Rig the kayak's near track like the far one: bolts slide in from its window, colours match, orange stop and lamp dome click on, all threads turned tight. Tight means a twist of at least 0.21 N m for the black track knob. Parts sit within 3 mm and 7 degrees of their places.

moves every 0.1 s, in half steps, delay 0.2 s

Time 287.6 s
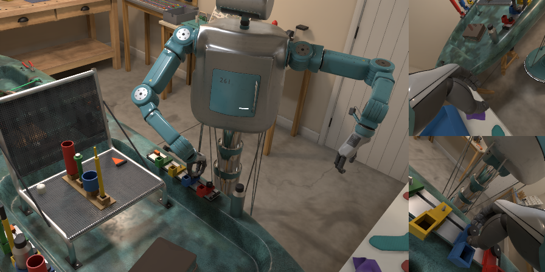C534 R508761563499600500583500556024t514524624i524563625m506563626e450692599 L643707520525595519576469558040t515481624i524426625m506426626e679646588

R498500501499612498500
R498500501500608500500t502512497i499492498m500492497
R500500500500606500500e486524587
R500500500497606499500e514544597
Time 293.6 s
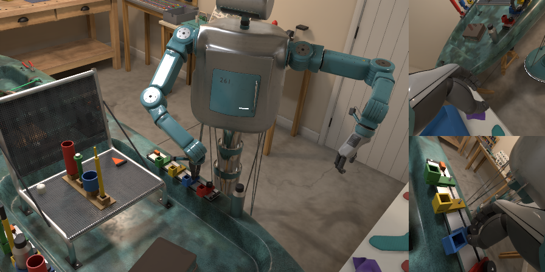C534 R508761563500600500517500599025t516524624i524564625m506564626e463689586 L643707520525595519576469558040t515481624i524426625m506426626e679646588

R499500503500608500500i499499500m500499500e433514560
R499500498500610500500t501505499i499499499m500498498
R499502498500612500500t504511498i499497498m500495497
R499502498499612498500t504513498i499494498m500493497
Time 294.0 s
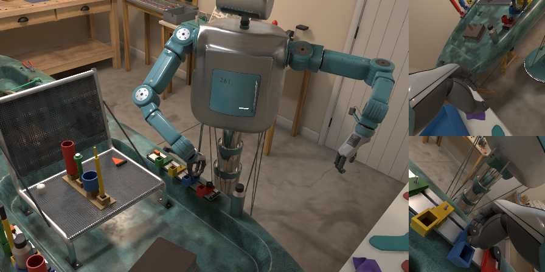C534 R508761563499600500572501569023t513524624i524562626m506563626e454692594 L642707520525595519576469558040t515481624i524426625m506426626e679646588

R497500499499610498500
R498500501500610500500i499493498m500492497
R501500502500608500500t502510498e480520588
R501500502499606498500e508540597
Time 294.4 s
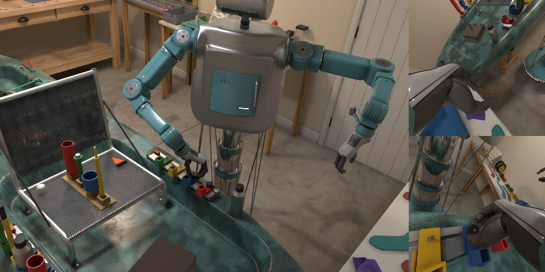C534 R508761563499600500599501484021t515527624i524563625m507563626e440695616 L642707520525595519576469558040t515481624i524426625m506426626e679646588

R501500502499608498500m499492497
R500500500498610501500
R500500500498612501500
R498498501498586501500
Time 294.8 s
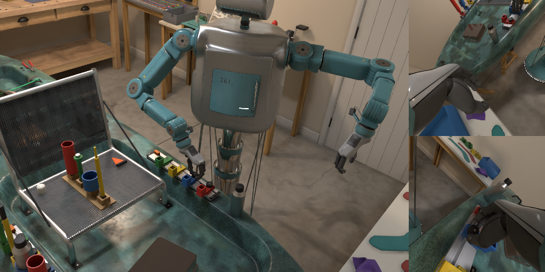C534 R508761563500600501559501419020t515527624i524562625m506562625e446705635 L642707520525595519576469558040t515481624i524426625m506426626e679646588

R498498501498542501500
hold
hold
Ri499494498
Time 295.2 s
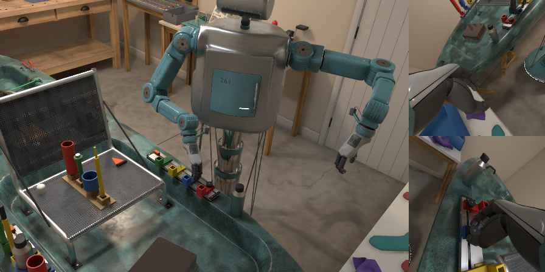C534 R508761563500600501524500403021t515527624i524562625m506563626e457711644 L643707520525595519576469558040t515481624i524426625m506426626e679646588

R498500501500496500500t501505499i499497500m500496499
R498500501500486500500t500499500i499500500m500501500
R498500501498454501500i500501500
R500500500500422500500t500498500i500501500m500501500
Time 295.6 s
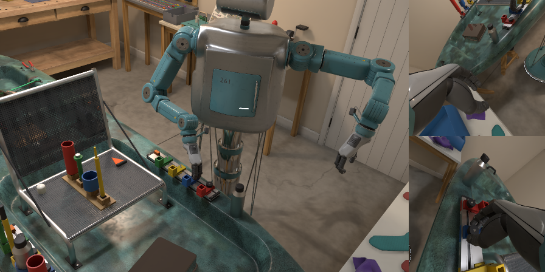C534 R508761563500600500528500404022t515526624i524563626m506564626e456710643 L643707520525595519576469558040t515481624i524426625m506426626e679646588

R501500502500406500500t500498500i500502500m500502500
R501500502500402500500t500496500i500503500m500504500e441442417
R498500501502402499500t500497500i500503499
R500498500502408499500t500499500
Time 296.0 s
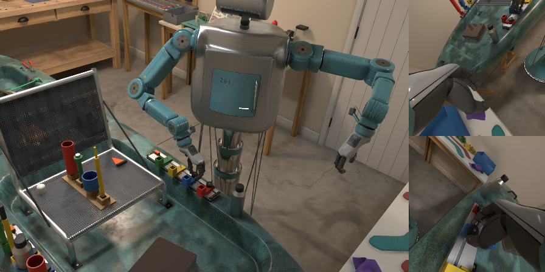C534 R508761563499600500579501439027t515523624i524566626m506566626e441699629 L642707520525595519576469558040t515481624i524426625m506426626e679646588

R499498498499442498500t500501500i500503500m500502500
R502498499501478497500t500502500
Rm500501499
Rt500503500i499497500m500496499
